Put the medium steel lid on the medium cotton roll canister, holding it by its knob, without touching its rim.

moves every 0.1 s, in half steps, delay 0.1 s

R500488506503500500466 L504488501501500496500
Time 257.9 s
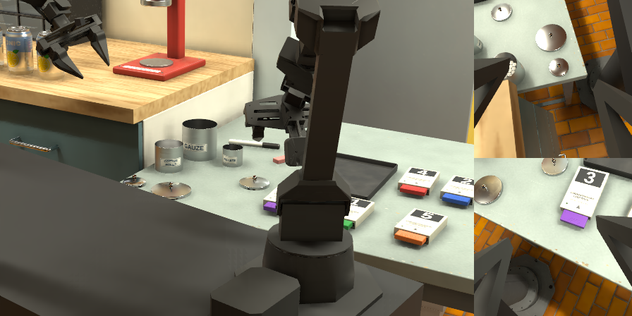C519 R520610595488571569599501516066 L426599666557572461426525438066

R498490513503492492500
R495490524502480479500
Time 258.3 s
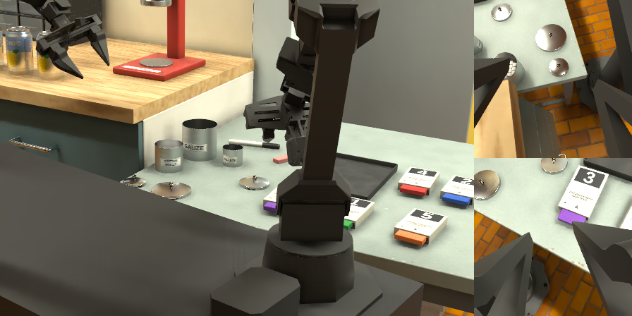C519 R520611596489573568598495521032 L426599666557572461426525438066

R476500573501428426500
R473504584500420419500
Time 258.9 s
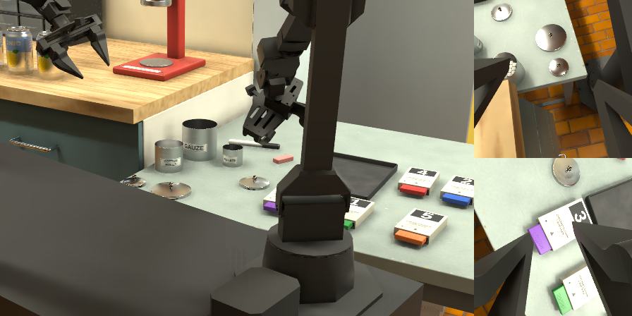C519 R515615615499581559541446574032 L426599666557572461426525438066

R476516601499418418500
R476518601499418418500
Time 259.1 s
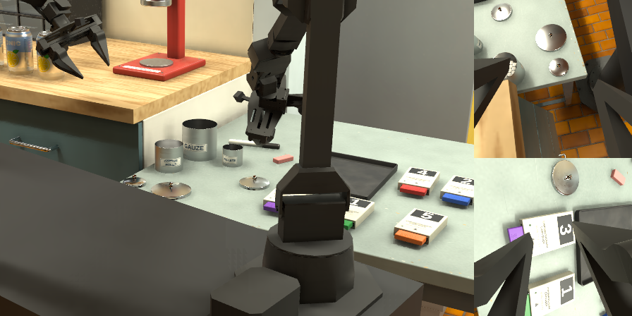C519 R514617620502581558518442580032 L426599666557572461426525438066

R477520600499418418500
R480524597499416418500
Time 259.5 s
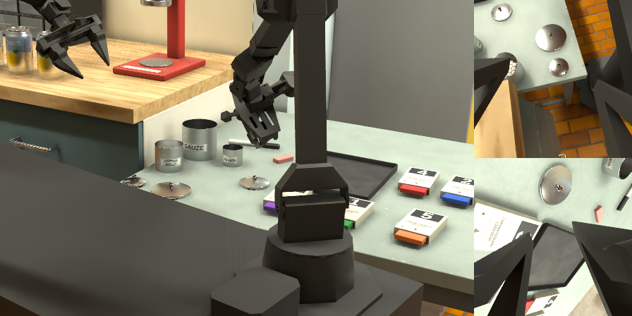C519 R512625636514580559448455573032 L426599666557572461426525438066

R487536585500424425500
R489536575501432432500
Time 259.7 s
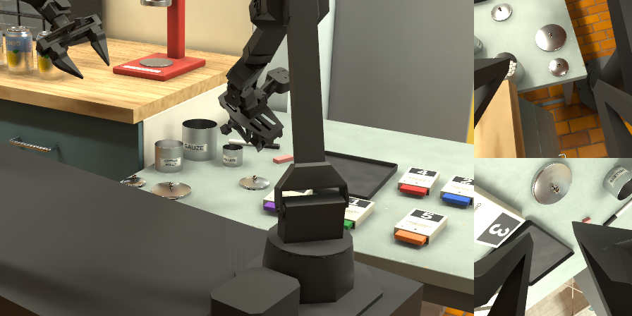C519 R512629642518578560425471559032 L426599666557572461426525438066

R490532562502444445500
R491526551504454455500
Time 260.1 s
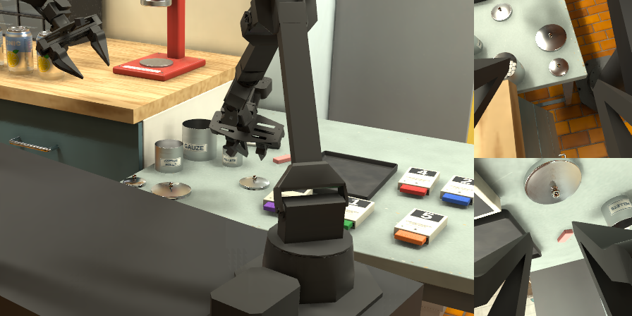C519 R512637648522574564408493539032 L426599666557572461426525438066

R491498525504484487500
hold
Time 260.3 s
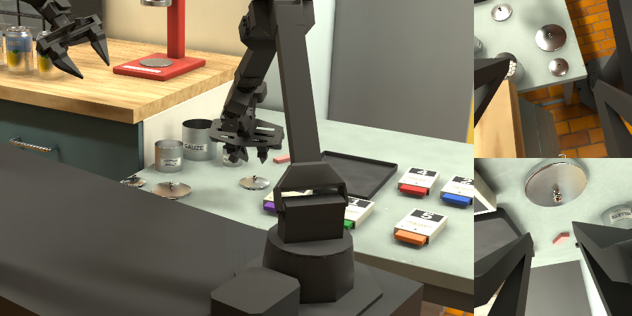C519 R512639650522573565406499534032 L426599666557572461426525438066

hold
R493480515
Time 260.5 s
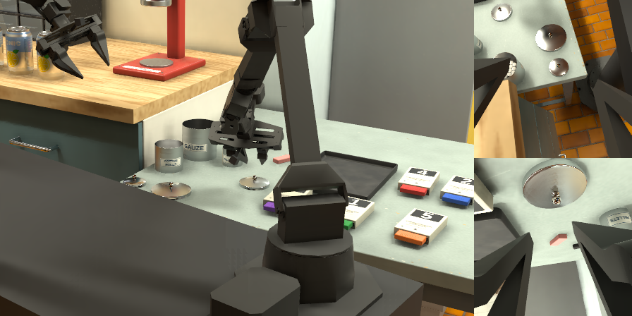C519 R512640650522572565405501532032 L426599666557572461426525438066

hold
R495484518507498502500
R498492524
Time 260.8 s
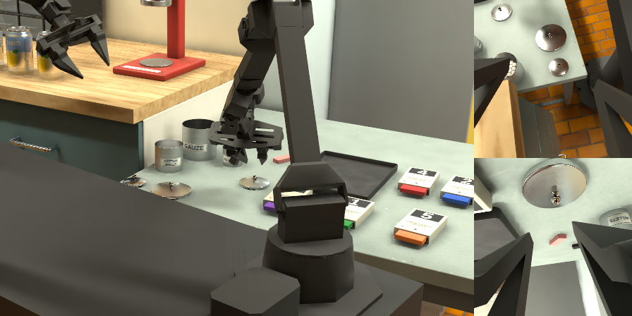C519 R512640650522572566405501531032 L426599666557572461426525438066

R501504533508500506500
R504514541508502506500
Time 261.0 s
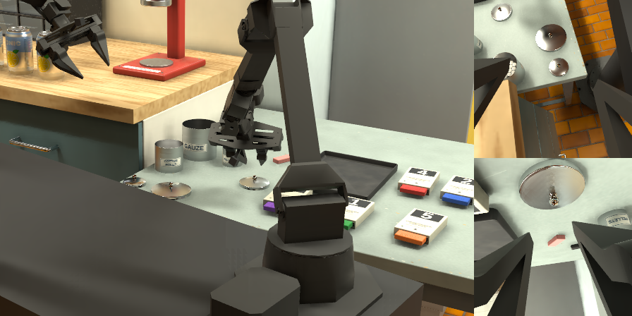C519 R511641651522572566405500531032 L426599666557572461426525438066

R506518544511502506500
R508518543
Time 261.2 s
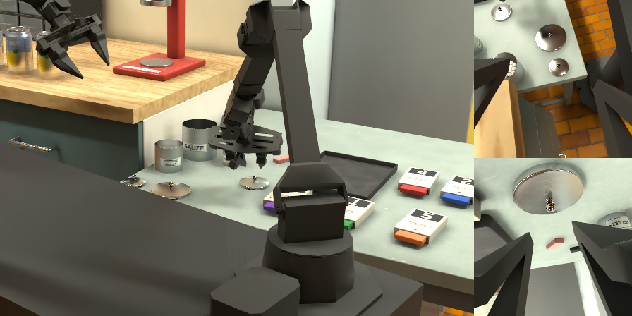C519 R512644654521572567405498532032 L426599666557572461426525438066

R506516538508500503500
R506512535
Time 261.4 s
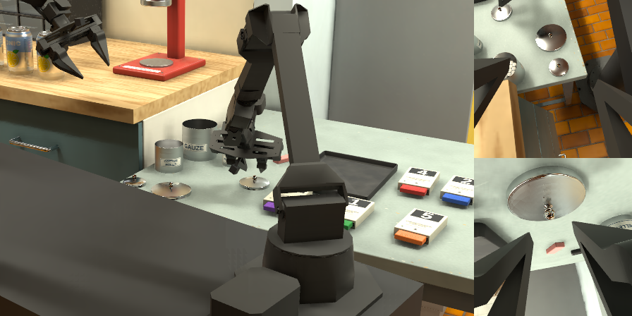C519 R512648656520571568405497532032 L426599666557572461426525438066

R507504530507500502500
R505496526
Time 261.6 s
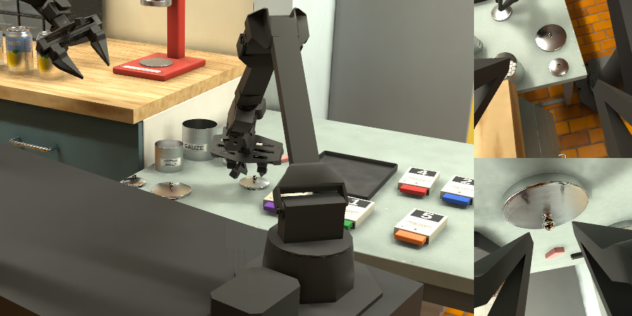C519 R512650657520571568405497531032 L426599666557572461426525438066

R504490521
hold
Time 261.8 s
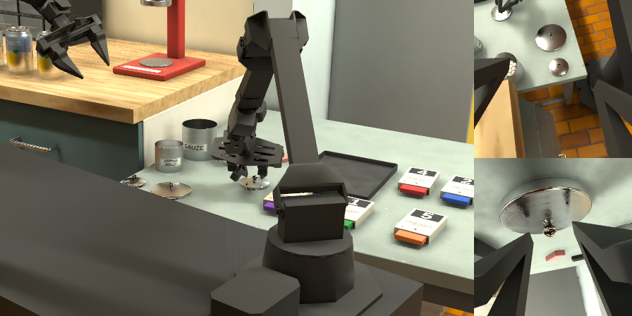C519 R512651658520571568405497531032 L426599666557572461426525438066

hold
hold
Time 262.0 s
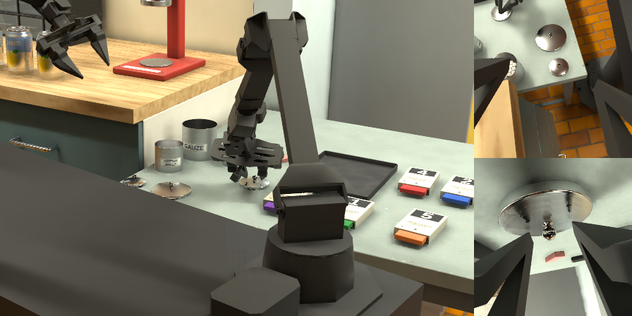C519 R512651658520571568405497531032 L426599666557572461426525438066

R504478516506502503468
hold
hold
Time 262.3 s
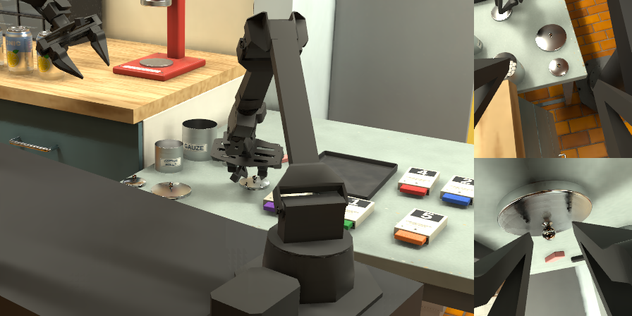C519 R512651658520571568405496531009 L426599666557572461426525438066

R503478514506500500500
R503474514
R501456513506496500500
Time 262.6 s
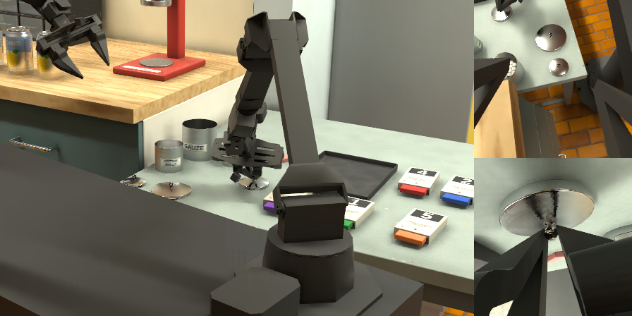C519 R512651658520571568405496531008 L426599666557572461426525438066

R496434513506490500500
R478406521510480502500
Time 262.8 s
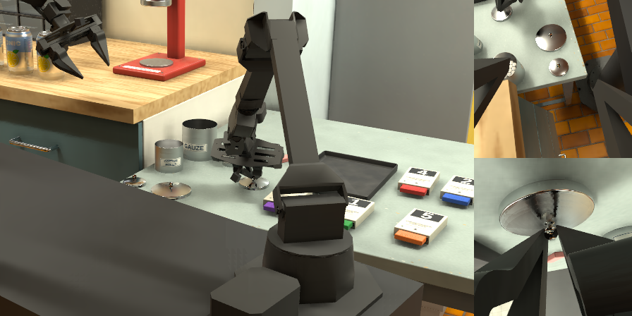C519 R512651658519571568404498529008 L426599666557572461426525438066

R460378533514474503500
R437370544515468505500
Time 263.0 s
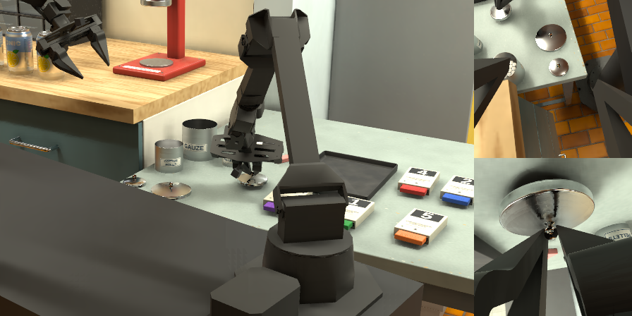C519 R510646659514571569402498522008 L426599666557572461426525438066

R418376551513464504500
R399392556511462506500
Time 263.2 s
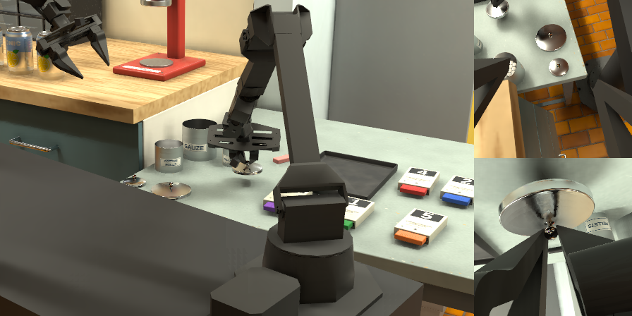C519 R507642660510571570401499514008 L426599666557572461426525438066

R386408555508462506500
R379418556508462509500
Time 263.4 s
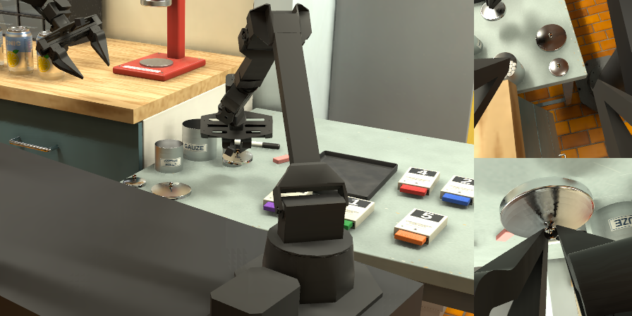C519 R498635665500570571400501500008 L426599666557572461426525438066

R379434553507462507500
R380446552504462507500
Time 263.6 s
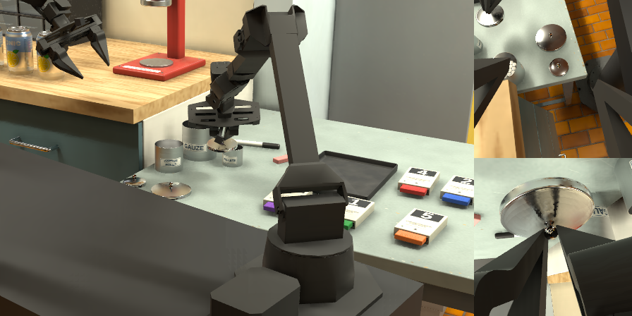C519 R492632668494570571400501491008 L426599666557572461426525438066

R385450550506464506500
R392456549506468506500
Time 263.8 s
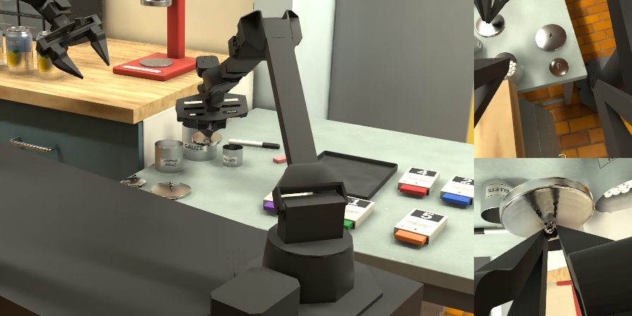C519 R481630672484570570403501477008 L426599666557572461426525438066

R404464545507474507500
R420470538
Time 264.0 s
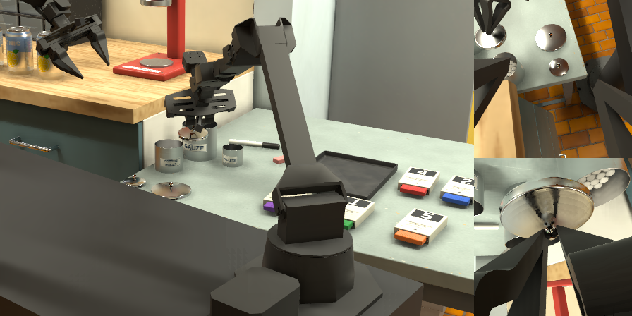C519 R474629675478570568405500469008 L426599666557572461426525438066

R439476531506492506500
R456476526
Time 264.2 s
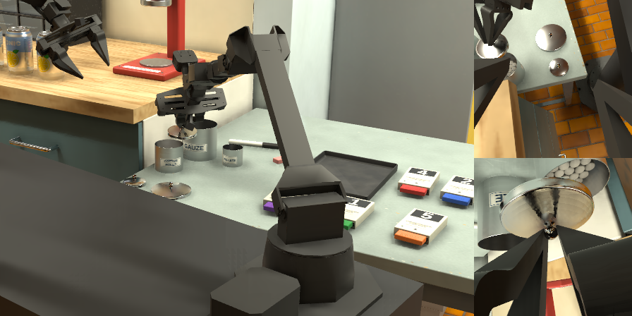C519 R470630677476570568406499467008 L426599666557572461426525438066

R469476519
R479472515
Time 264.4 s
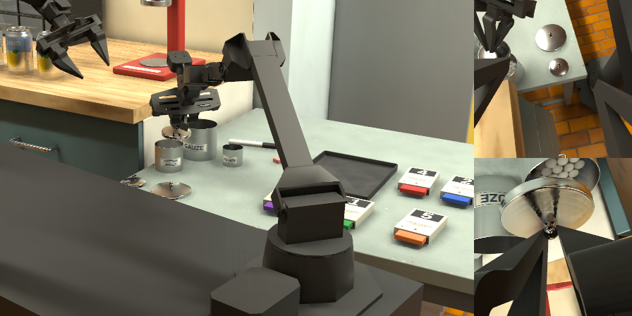C519 R467631679475570567406499466008 L426599666557572461426525438066

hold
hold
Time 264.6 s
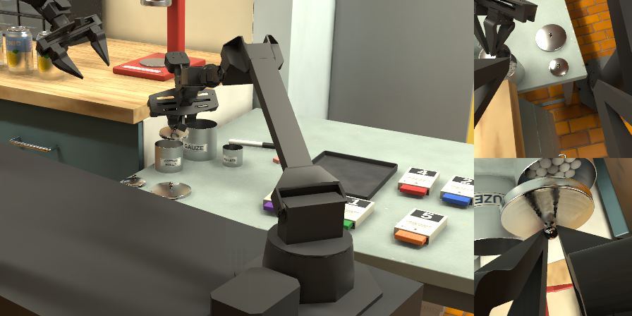C519 R466631679475570567406499466008 L426599666557572461426525438066

hold
R484472510501500501500
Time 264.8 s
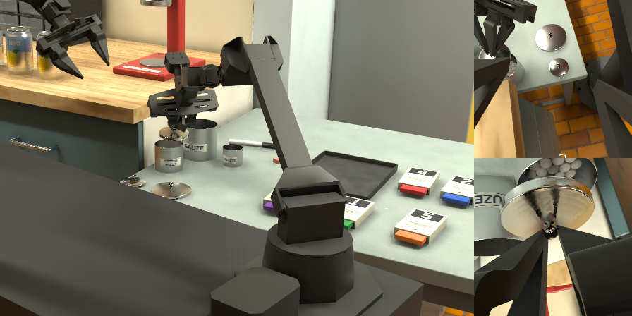C519 R466631679475570567406499466008 L426599666557572461426525438066

R477478511497500500500
R474484508496500499500
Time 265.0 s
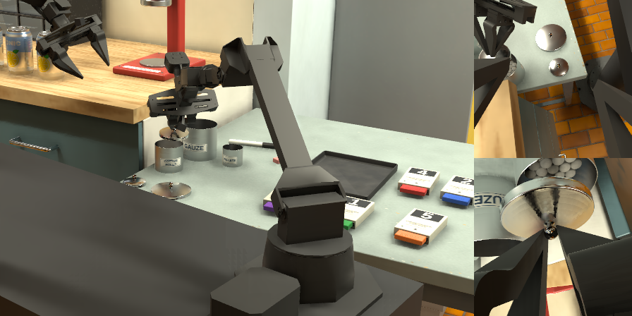C519 R466632679476571566406499467008 L426599666557572461426525438066

R474488505497498500500
R477490502500498500500
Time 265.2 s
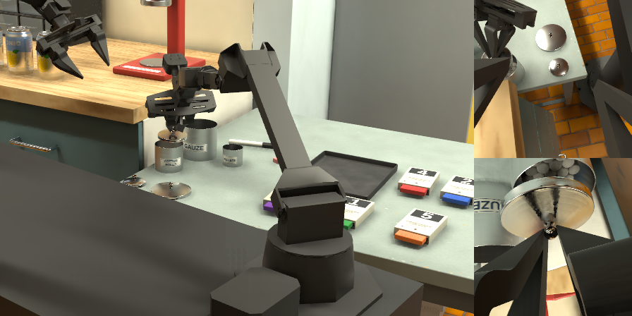C519 R465634679477574563406499467008 L426599666557572461426525438066

R483490503
R486482503504500501500
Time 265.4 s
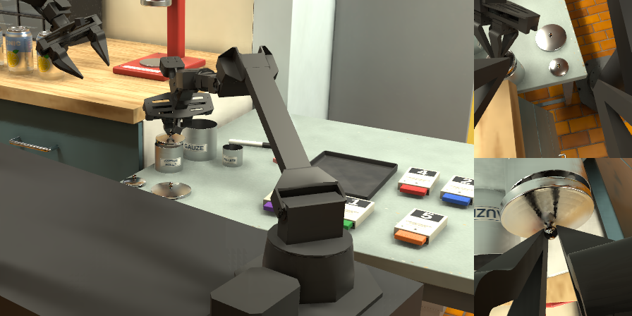C519 R464635679477575562406499467008 L426599666557572461426525438066

hold
hold
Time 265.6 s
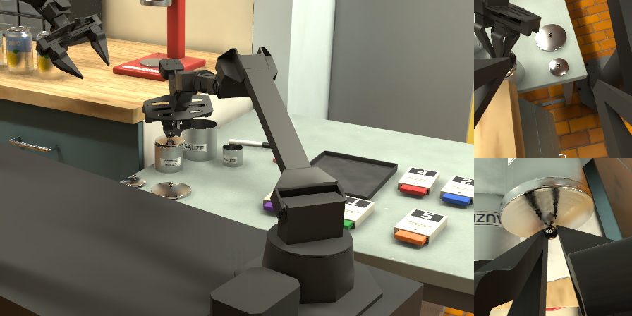C519 R464636679477575562406499467008 L426599666557572461426525438066

R486466511
R484462515
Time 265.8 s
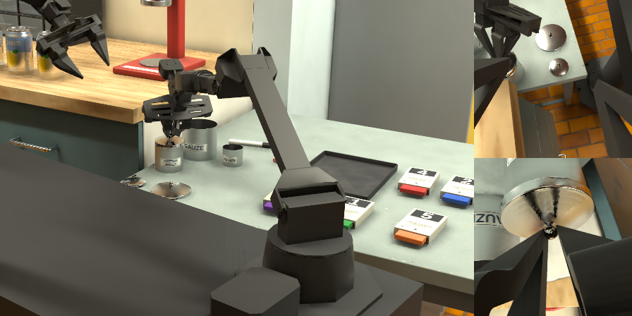C519 R464636679477575562406499467008 L426599666557572461426525438066

R483464517
R484470515
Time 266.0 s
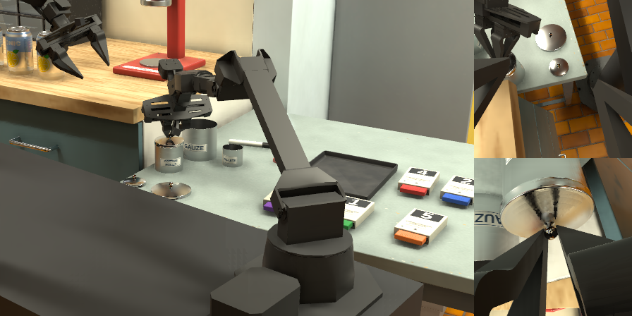C519 R464636680478575562406499467008 L426599666557572461426525438066

R486476511
R487480510
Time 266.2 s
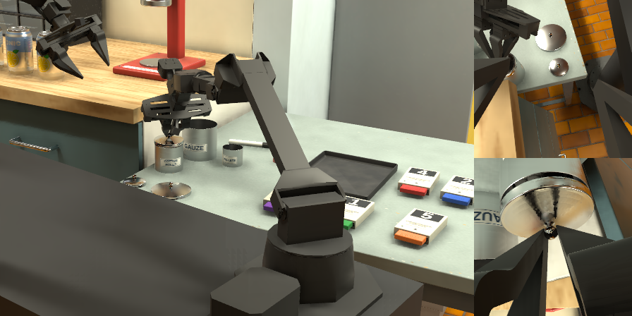C519 R463637680478575562406499467008 L426599666557572461426525438066

hold
hold
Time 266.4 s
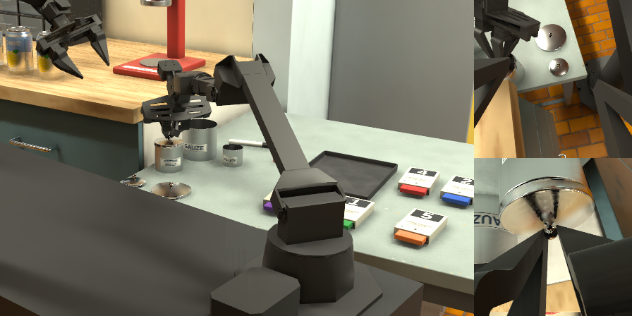C519 R463637680478575562406499467008 L426599666557572461426525438066

hold
hold
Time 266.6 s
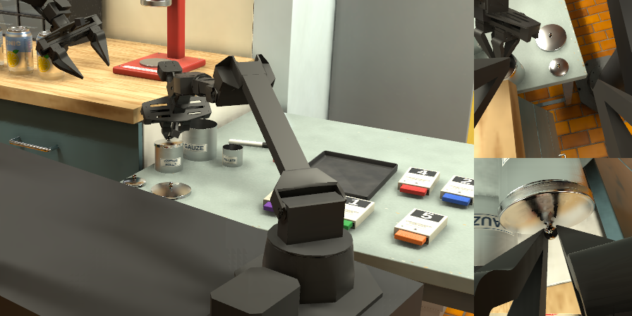C519 R463638680478575562406499467008 L426599666557572461426525438066

R490470504504498501500
R490472501501498501500
R492474500
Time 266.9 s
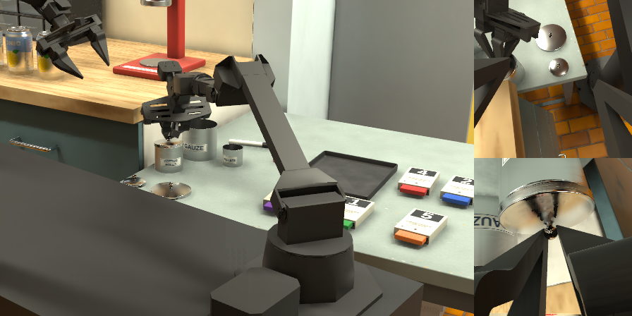C519 R463638680478576562406499467008 L426599666557572461426525438066

R493476501501498501500
R493476504
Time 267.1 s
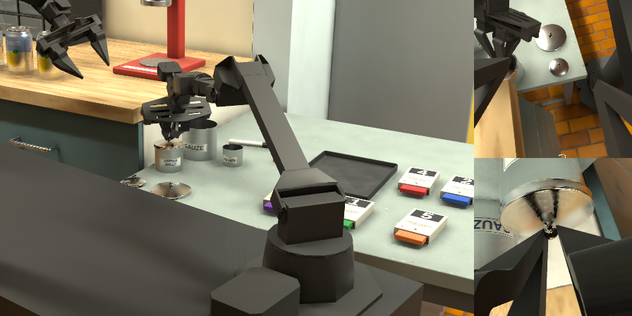C519 R463638679478577560406499467008 L426599666557572461426525438066

R493478504504500501500
R493476507
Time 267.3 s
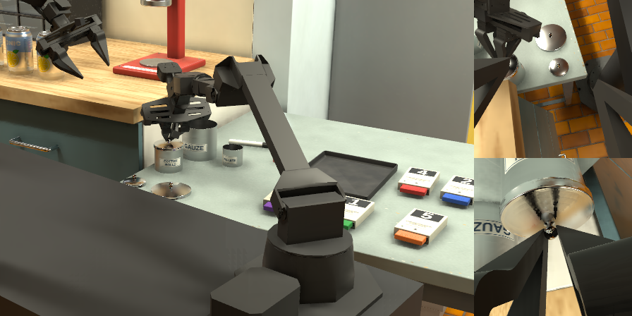C519 R463638679478577560406499467008 L426599666557572461426525438066

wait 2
R491474506504500501526
R491472506
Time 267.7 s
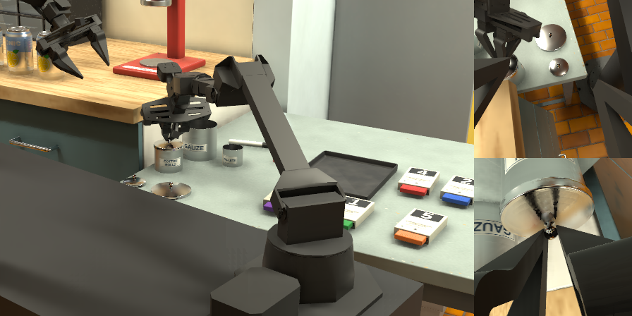C519 R463638679478577560406499467008 L426599666557572461426525438066

R491470506
R490462507
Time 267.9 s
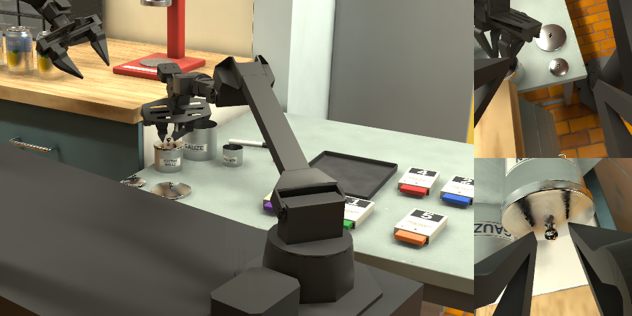C519 R464639679478578559406499467034 L426599666557572461426525438066

R490446504508498503500
R493424501
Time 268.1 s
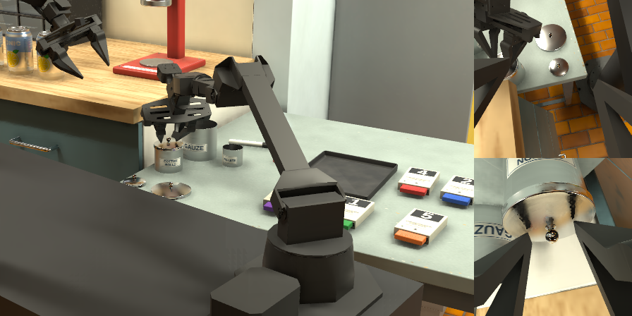C519 R464639679479578559406499467034 L426599666557572461426525438066

R497396491
R503368483
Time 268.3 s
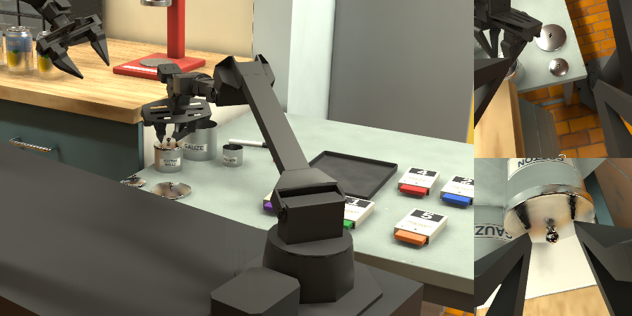C519 R464639678479578559406499467034 L426599666557572461426525438066

R506344477513500504500
R509340472
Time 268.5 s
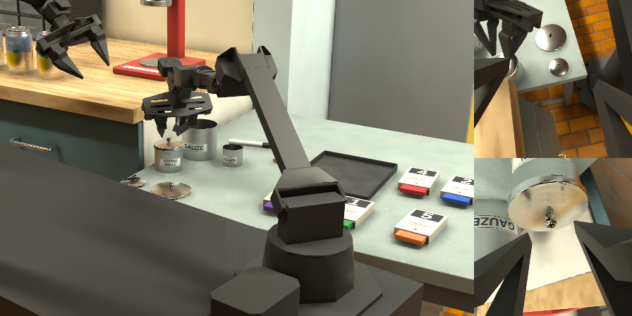C519 R465633676479578558406499467034 L426599666557572461426525438066

R512352469
R510364470
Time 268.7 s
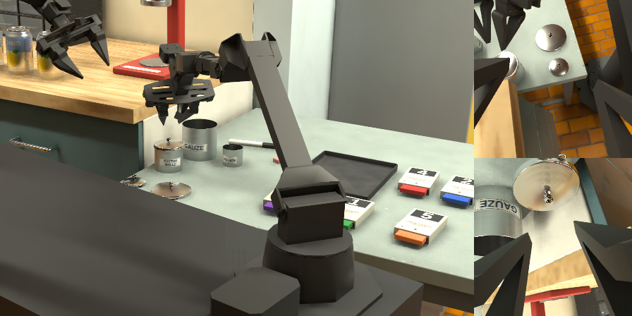C519 R466623673479578559406499467034 L426599666557572461426525438066

R509384478
R506400483
